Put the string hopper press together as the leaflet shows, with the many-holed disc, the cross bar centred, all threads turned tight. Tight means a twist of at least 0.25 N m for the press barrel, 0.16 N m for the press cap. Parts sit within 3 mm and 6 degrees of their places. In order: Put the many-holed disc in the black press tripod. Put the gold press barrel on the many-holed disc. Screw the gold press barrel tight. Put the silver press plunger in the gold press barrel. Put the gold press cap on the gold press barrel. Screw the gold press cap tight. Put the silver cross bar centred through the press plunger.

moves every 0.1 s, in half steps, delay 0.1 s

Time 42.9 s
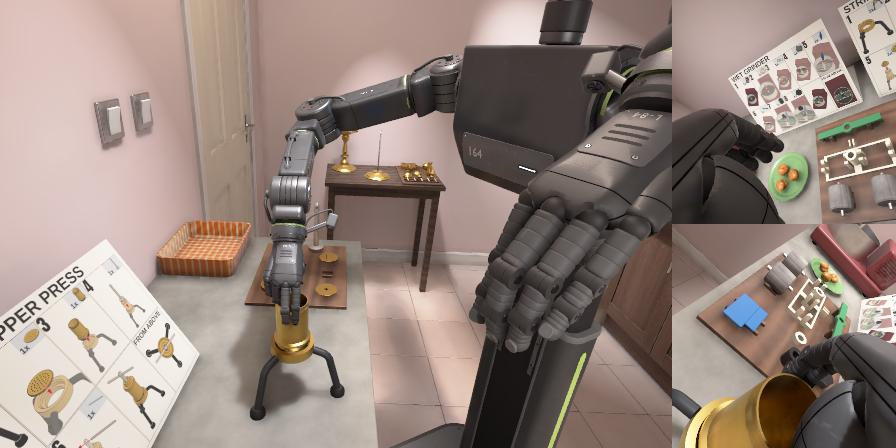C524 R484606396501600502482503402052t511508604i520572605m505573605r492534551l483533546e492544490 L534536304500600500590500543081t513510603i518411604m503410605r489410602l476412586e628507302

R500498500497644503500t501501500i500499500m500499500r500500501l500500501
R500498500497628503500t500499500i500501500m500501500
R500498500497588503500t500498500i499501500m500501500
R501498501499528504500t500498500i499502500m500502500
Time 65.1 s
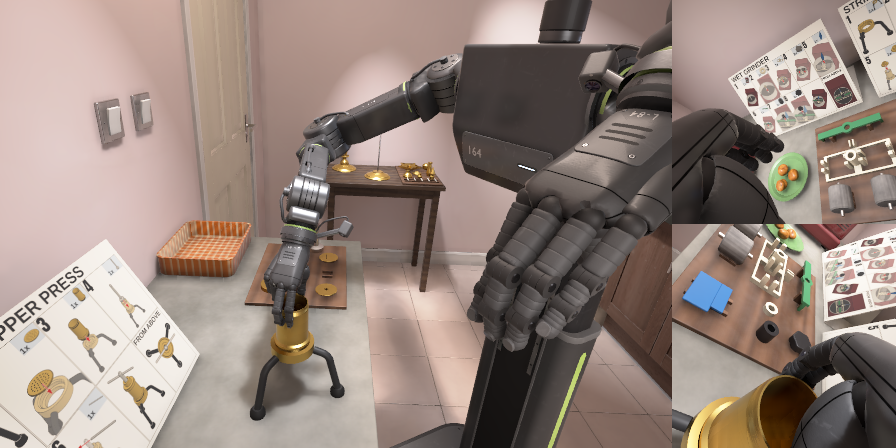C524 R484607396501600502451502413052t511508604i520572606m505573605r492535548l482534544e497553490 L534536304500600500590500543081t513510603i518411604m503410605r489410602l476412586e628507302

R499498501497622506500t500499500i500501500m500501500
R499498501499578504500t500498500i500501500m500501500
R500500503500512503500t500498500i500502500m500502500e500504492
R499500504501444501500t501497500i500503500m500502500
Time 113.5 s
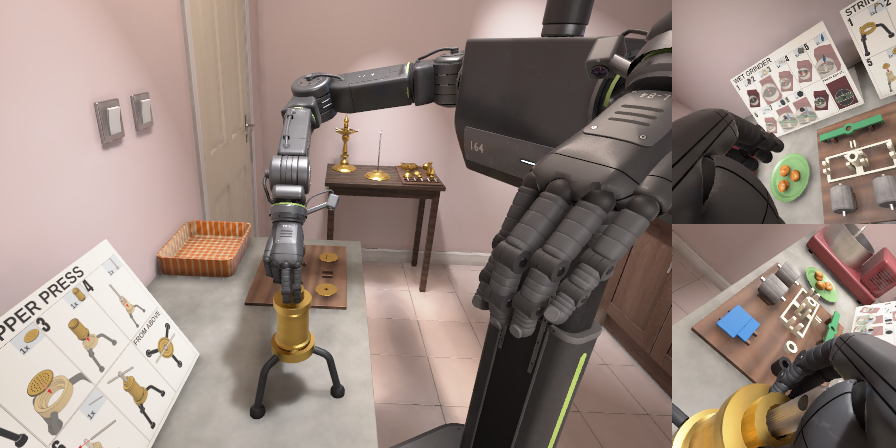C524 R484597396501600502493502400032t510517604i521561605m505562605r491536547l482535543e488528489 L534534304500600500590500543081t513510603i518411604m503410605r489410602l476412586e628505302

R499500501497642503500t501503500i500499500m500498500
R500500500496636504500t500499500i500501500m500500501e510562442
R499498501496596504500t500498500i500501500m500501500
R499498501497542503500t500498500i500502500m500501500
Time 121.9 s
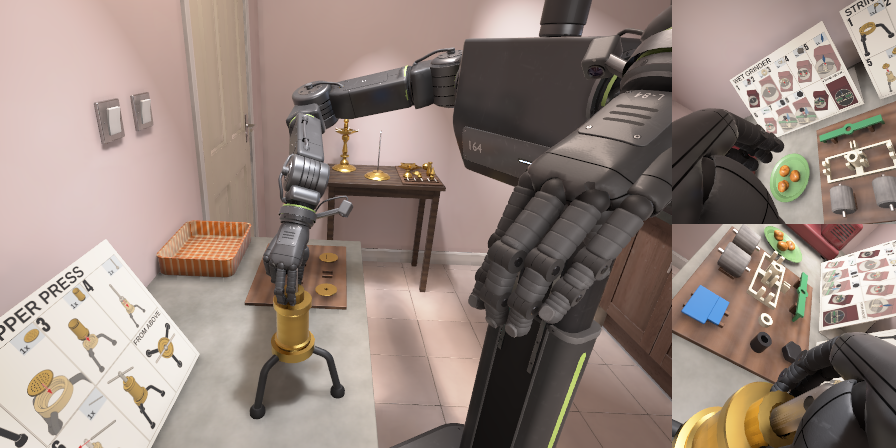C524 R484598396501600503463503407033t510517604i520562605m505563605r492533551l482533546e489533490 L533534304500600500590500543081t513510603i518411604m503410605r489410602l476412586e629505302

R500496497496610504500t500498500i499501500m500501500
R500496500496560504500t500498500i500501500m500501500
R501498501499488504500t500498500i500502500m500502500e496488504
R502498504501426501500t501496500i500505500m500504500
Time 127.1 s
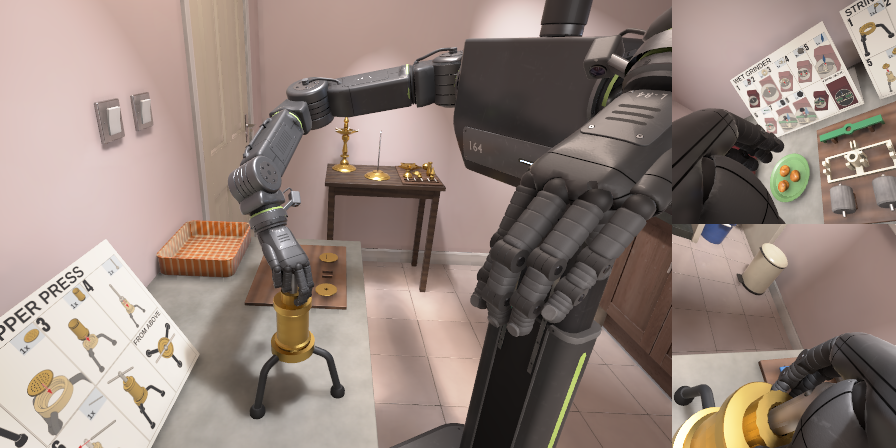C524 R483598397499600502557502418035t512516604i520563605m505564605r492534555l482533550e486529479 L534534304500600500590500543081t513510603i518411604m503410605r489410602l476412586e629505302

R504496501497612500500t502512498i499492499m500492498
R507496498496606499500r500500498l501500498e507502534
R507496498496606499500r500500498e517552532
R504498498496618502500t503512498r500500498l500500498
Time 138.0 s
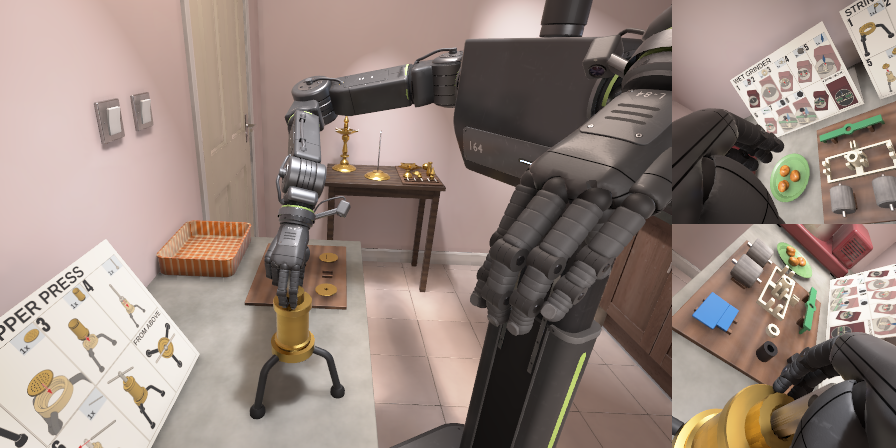C524 R484598396499600501484500401046t512510604i520569605m505568605r492534553l482533549e488529489 L534534304500600500590500543081t513510603i518411604m503410605r489410602l476412586e628505302

R500498503499466499500r500500502
R500498503500466500500l500500501
R500498503500466500500
R500498503500464500500
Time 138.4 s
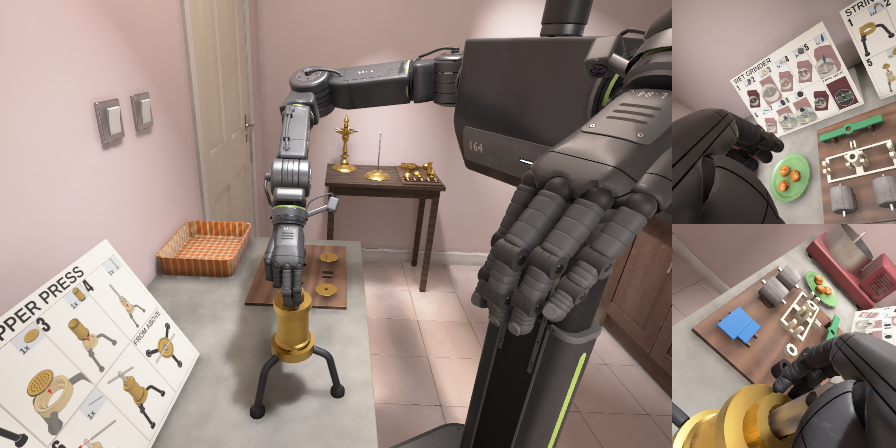C524 R484598396499600500507500400046t512510604i520569605m505568605r492534555l482533550e486523487 L534534304500600500590500543081t513510603i518411604m503410605r489410602l476412586e629505302

R500500503501444501500
R502500504501420501500
R503498503500394500500t500505500i500495500m500495500
R503498503499376499500
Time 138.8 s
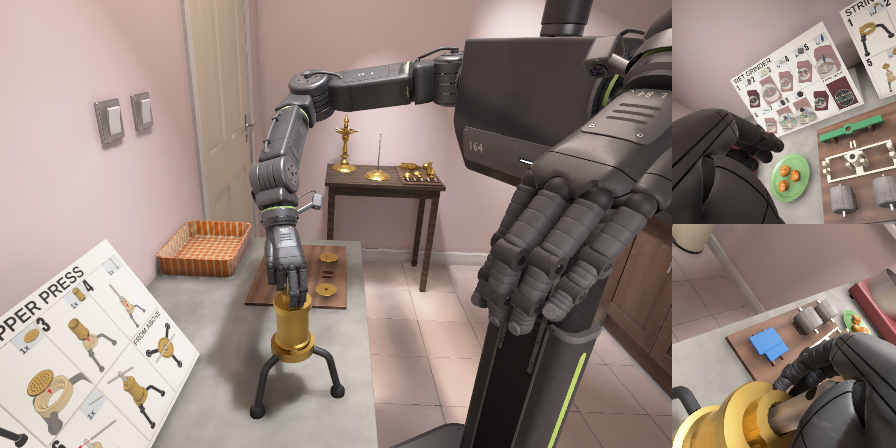C524 R484599397498600501538502408046t512510604i520569605m505568605r492534555l482533550e486525485 L534534304500600500590500543081t513510603i518411604m503410605r489410602l476412586e629505302

R503496500497384497500t500505500i500495500m500495500
R503496500497422497500t500504500i500495500m500499500
R503498503499484499500t500504500i500499500e499502486
R502500504500552500500t500502500i500499500m500498500
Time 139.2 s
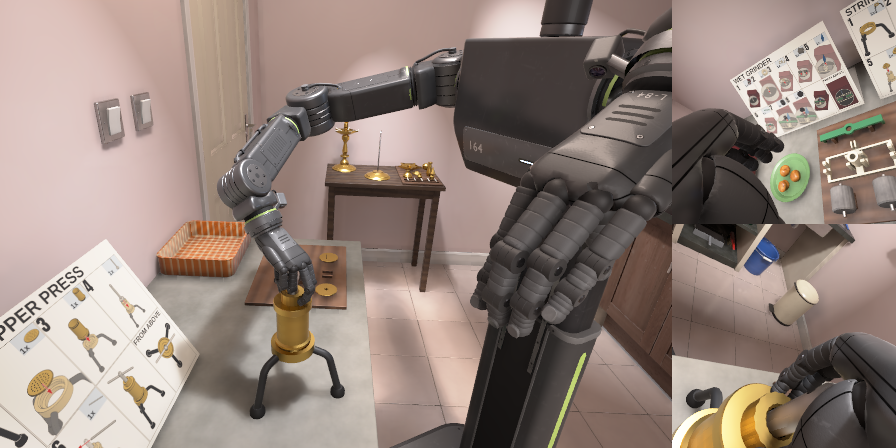C524 R484598396500600499582500443036t513515605i520563605m505564606r492534555l482533550e486532474 L534534304500600500590500543081t513510603i518411604m503410605r489410602l476412586e629505302

R502500504501598501500t500507499i500498499m500496499r500500499l501500499e501476566
R502500504500618500500t501511498i499495499m500494498r500500497l501500498
R503498503497620500500t502512498i499493499m500493498
R504498501496612499500m500493498l501500498
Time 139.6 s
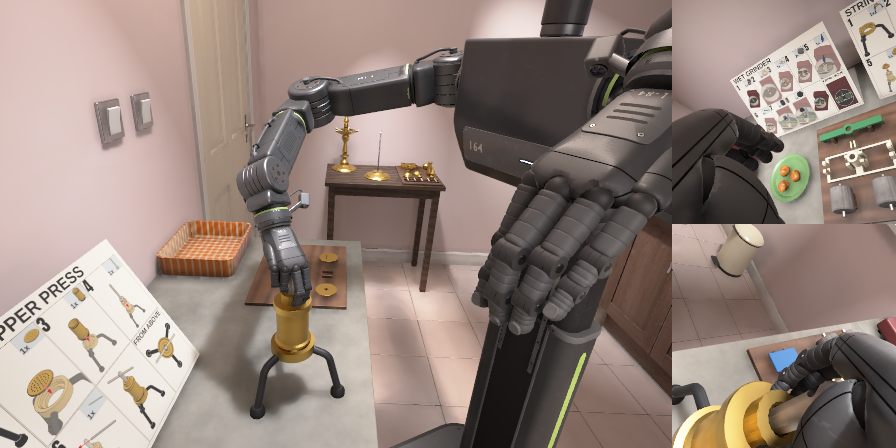C524 R484599397499600502544502410033t511517604i520563605m505563605r492534553l482533549e486528482 L534534305500600500590500543081t513510603i518411604m503410605r489410602l476412586e629505302

R506498500496604499500r500500498l500500498e507500534
R506498500496604499500r500500498e517548532
R506498500497616500500r500500498l500500498
R501496499496632502500t503508499i500496499m500495499
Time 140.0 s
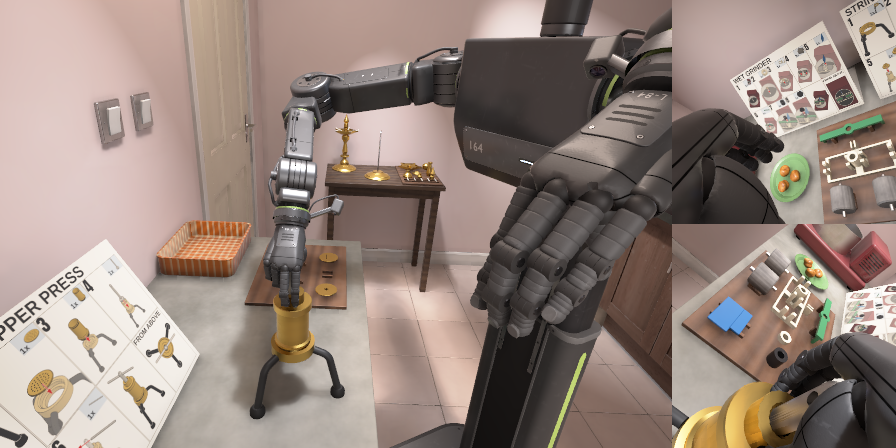C524 R484599396500600502484502401033t510517604i520562605m505563605r492534551l482533547e487527488 L534534304500600500590500543081t513510603i518411604m503410605r489410602l476412586e628505302

R500496500494642503500t501502500i500499500m500498500r500500501l501500500
R500496500495634506500t501499500i500501500m500501500l500500501
R500496500496594504500t500498500e509548451
R500496500497540503500t501498500i500502500m500502500
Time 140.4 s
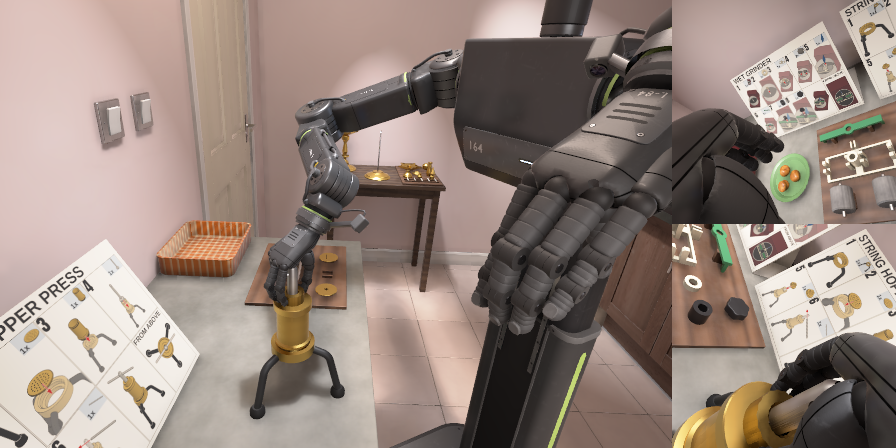C524 R484599396501600501420501439035t510516604i520564605m505564605r492534551l482533547e491541486 L534534304500600500590500543081t513510603i518411604m503410605r489410602l476412586e629505302

R500498500499470501500t501498500i500503500m500502500
R500498503501412501500t501495500i500504500m500504500r500500501l500500501e492456544
R503500506500376500500t501495500r500500502
R503498508500364500500t501496500i500502500l500500501e482418532
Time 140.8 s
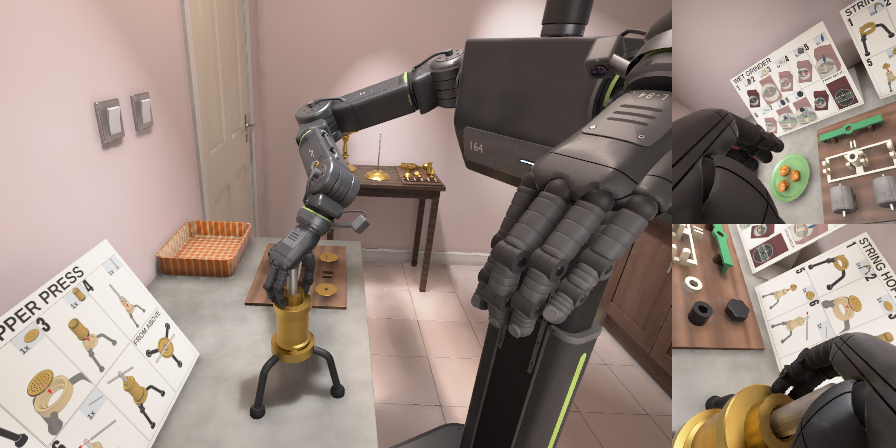C524 R484599396500600501433501426042t511512604i520567605m505567605r492534552l482533547e491541486 L534534304500600500590500543081t513510603i518411604m503410605r489410602l476412586e628505302

R503496506496372499500t501499500r500500502l500500501e476408502
R497494503496384499500l500500501
R493494502497392500500m501500500r500500502l500500501
R492494500497392500500l500500501
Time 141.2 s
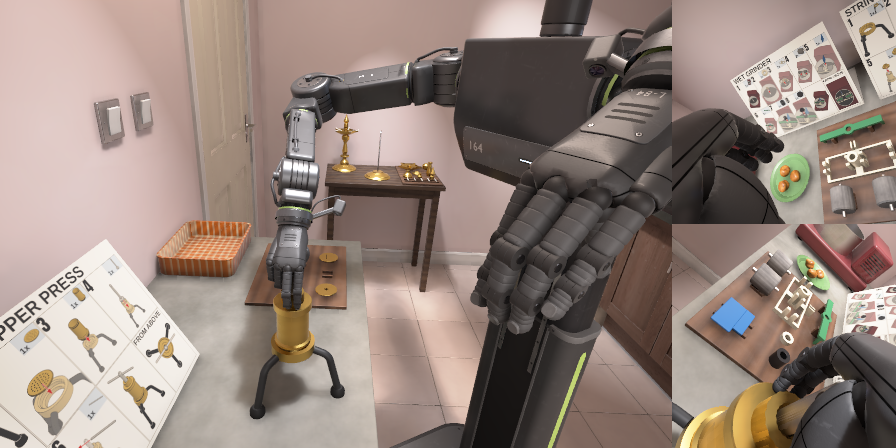C524 R484599397499600502507502400046t512510604i520568605m505569605r492534555l482533549e487525487 L534534304500600500590500543081t513510603i518411604m503410605r489410602l476412586e628505302

R497494500496388499500t500503500i500498500m500498500l501500501
R501494501497378497500t500505500i500495500m500495500
R503494503497374497500t500505500e496530418
R503496500497402497500t500505500i500495500m500495500
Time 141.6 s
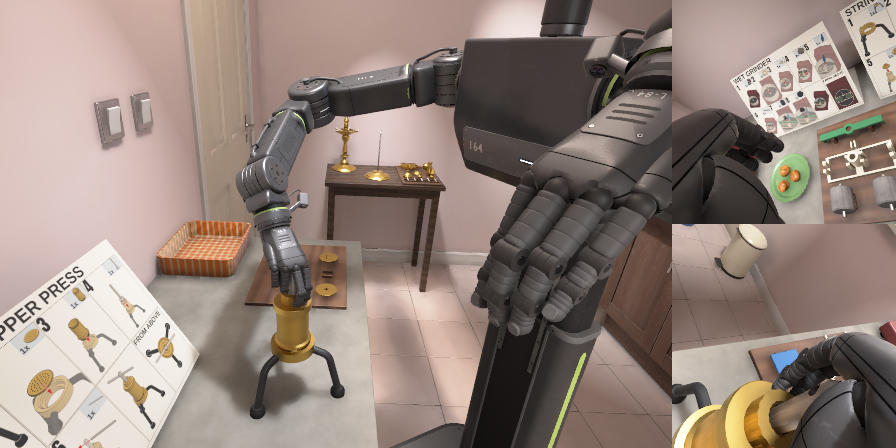C524 R484599397498600501568502427039t512514604i520565605m505565605r492534556l483533550e486530479 L534534305500600500590500543081t513510603i518411604m503410605r489410602l476412586e629505302

R503496500497444497500t500504500i500495500m500501500
Rt501500500i500499500m500499500
R503498503500494500500t500505499i500498499m500498499r500500499
Rt500511498i499496499m500494499r500500497l500500498
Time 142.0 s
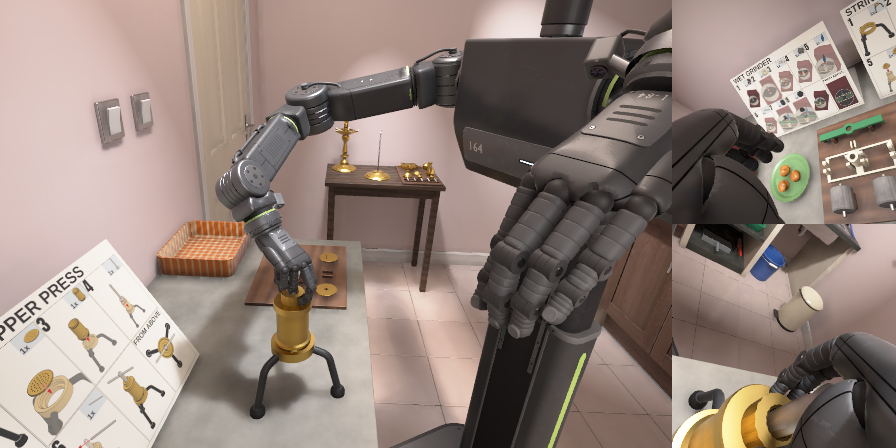C524 R484598396500600499584500445037t513514605i520562606m505564605r492534556l483533550e486531473 L534534304500600500590500543081t513510603i518411604m503410605r489410602l476412586e629505302

Rt500514498i499494499m500494499
R500500503501512501500l500500498
R500500503501536501500t500514497i499493499m500493498r500500498l500500498
R500500503501558501500r500500498
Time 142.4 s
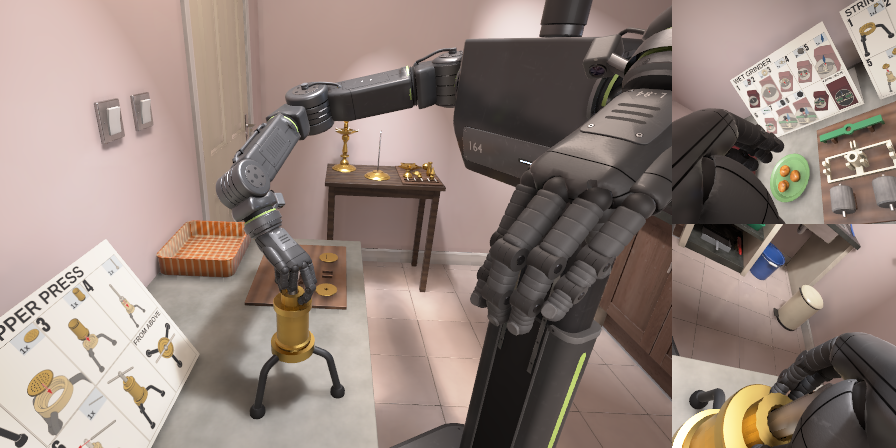C524 R484598397499600500582500443033t513516604i520561605m505563605r492534553l482533548e486531473 L534534304500600500590500543081t513510603i518411604m503410605r489410602l476412586e629505302

R501500501500572500500r500500498l500500498
R501500501500576500500r500500498e500478544
R501500501499578499500
R499500501497578500500r499500498l500501498
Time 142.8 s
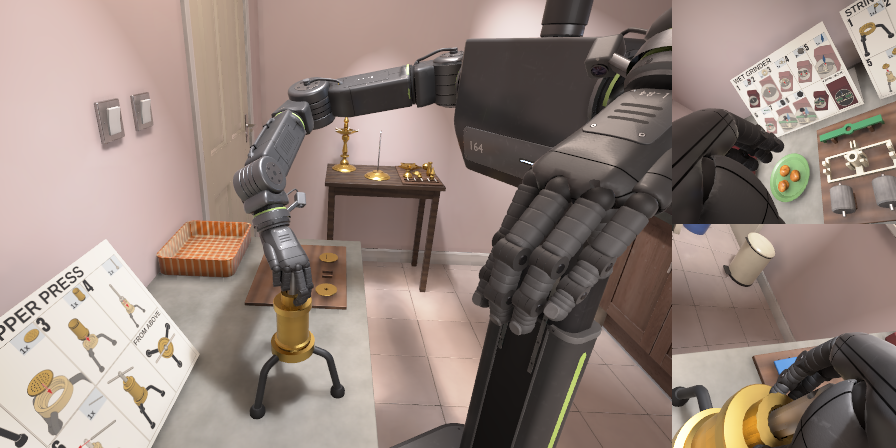C524 R484598396499600501553502415033t513516604i520561605m506562605r492534550l482533545e486529481 L534534304500600500590500543081t513510603i518411604m503410605r489410602l476412586e629505302

R500500503499580501500
R500500503500580500500
R501500501500578500500t501513498r500501499l500501499
R501500501499578499500
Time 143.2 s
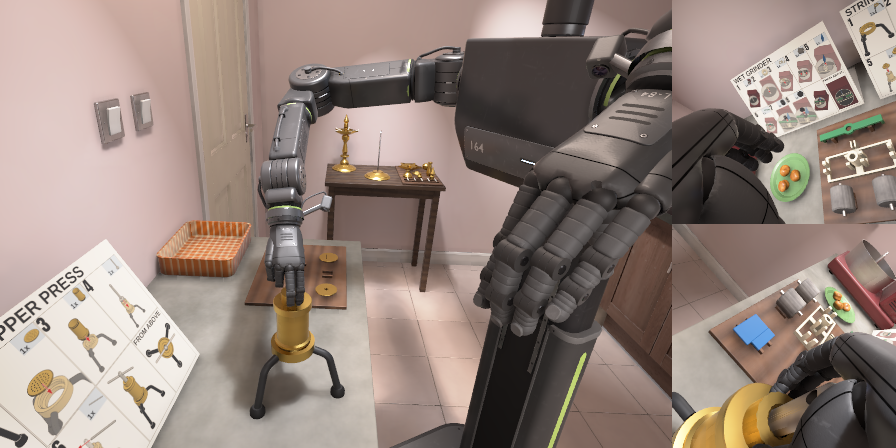C524 R484599396499600502510502400033t513517604i520561605m506563605r491534549l482534544e486523485 L534534304500600500590500543081t513510603i518411604m503410605r489410602l476412586e628505302

R501500501497578500500
R499500501499580501500
R499498501497580503500r500501499
R499500501499580501500
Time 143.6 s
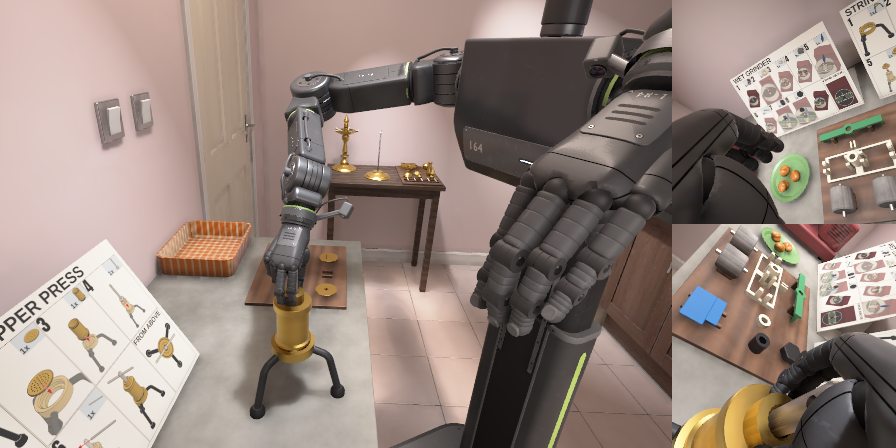C524 R484599396500600501466501406033t513516604i520561605m506563605r492535548l482535543e487527488 L534534304500600500590500543081t513510603i518411604m503410605r489410602l476412586e628505302

R499500501499580501500
R499500501499580501500t501507499i500496499m500496499e504540466
R499500501500580503500t500501500i500499500m500499500
R500500503500568503500t500499500i500501500m500501500r500499500
